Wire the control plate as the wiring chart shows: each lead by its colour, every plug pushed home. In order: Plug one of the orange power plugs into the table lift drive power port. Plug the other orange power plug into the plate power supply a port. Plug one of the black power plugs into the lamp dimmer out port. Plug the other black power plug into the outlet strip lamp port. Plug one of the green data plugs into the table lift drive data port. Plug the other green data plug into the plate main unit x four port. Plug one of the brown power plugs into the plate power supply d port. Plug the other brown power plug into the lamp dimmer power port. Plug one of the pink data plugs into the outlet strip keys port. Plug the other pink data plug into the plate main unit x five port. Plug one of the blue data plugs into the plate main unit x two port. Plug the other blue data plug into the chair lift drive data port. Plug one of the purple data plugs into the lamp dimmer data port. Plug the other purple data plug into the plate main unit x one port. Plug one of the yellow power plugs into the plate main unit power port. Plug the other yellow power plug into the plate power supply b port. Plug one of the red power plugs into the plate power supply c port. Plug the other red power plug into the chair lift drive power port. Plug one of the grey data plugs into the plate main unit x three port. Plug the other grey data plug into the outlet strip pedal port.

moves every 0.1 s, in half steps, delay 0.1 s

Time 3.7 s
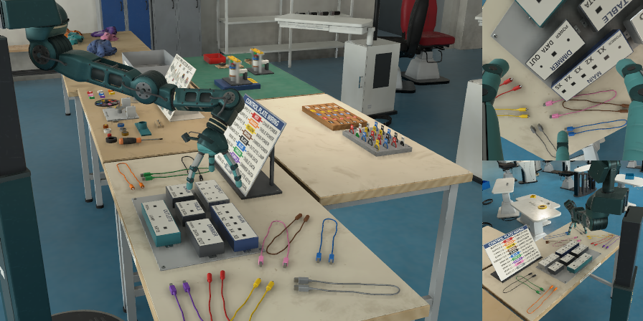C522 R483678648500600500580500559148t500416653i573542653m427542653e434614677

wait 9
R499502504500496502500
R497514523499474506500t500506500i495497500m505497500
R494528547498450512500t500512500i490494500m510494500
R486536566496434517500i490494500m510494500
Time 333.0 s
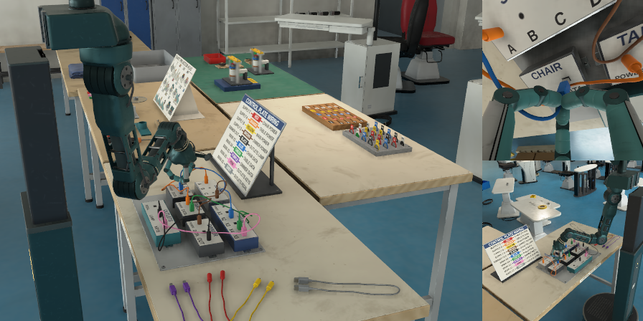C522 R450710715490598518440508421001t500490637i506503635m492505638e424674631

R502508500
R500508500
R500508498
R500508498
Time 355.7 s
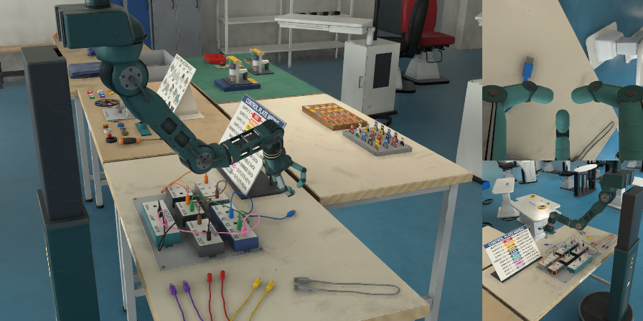C522 R553707689554584493555458428027t500478636i519511636m481511636e473659646

hold
hold
hold
hold
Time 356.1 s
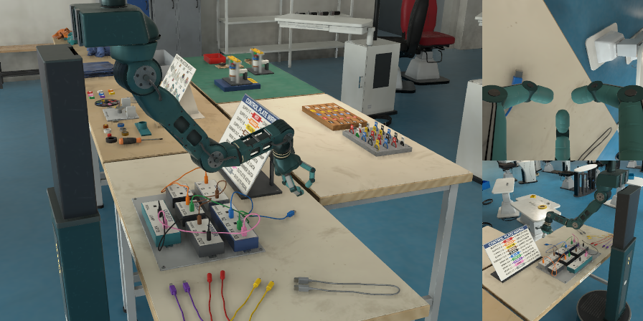C522 R557707690554584493555458428027t500478636i519511636m481511636e479659648

hold
hold
hold
hold
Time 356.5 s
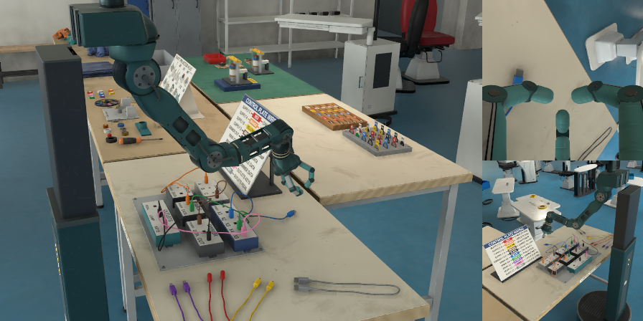C522 R557708691554584493555458428027t500478636i519511636m481511636e479659648

hold
hold
R492522503506472503500
R485544506513442508500
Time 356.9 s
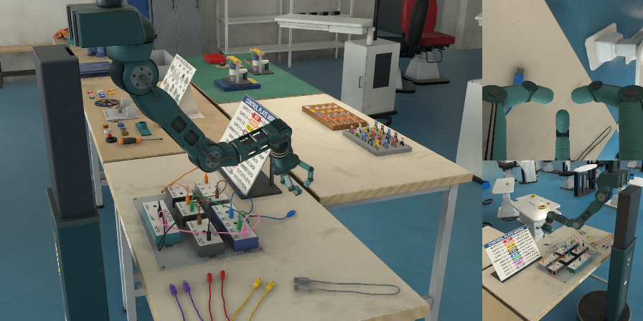C522 R556707690554584494557458429027t500478636i519511636m481511636e479659648

R472556504517426510500
R466554500519426508500
R464556499521430503500
R467552498518440502500
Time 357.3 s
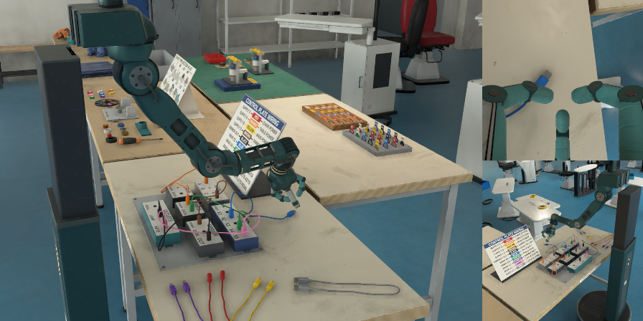C522 R550719692543585530587469462027t500478636i519511636m481511636e480660642

R478534499510464501500
R492512501504486501500
hold
hold
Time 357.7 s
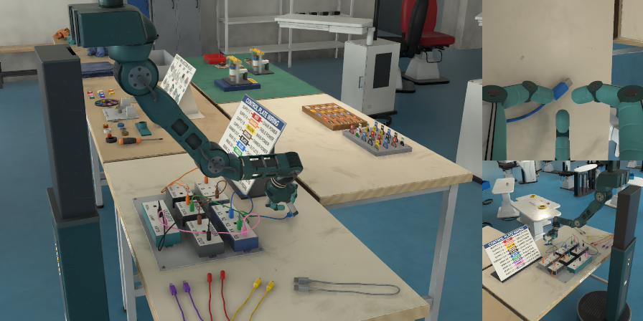C522 R546725692534583545594472480027t500478636i519511636m481511636e482659640

R500514500498502500500
R502528500
R500530500
R500522500
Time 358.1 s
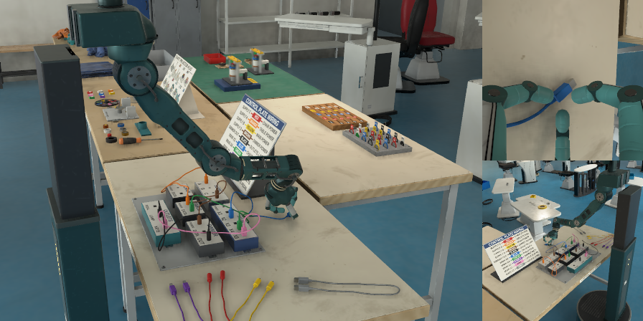C522 R546729692534583544594472480027t500478636i519511636m481511636e484658640

R500518498
R500516498t500503500i498499500m502499500
R500510500t500505500i496498500m504498500
hold
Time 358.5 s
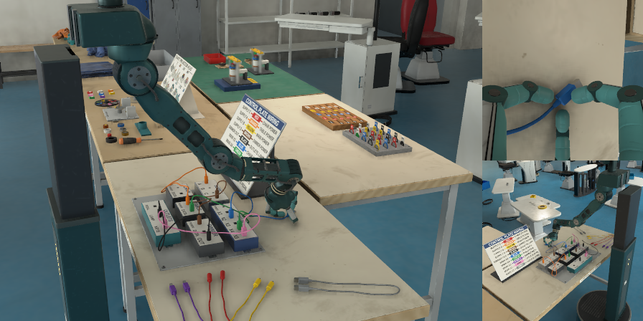C522 R546731692534583544594472480025t500479636i518510636m482511636e485657641

R500508502500500500500t500504500i496498500m504498500
Rt500503500i496498500m504498500
Rt500503500i496498500m504498500
Rt500504500i496498500m504498500
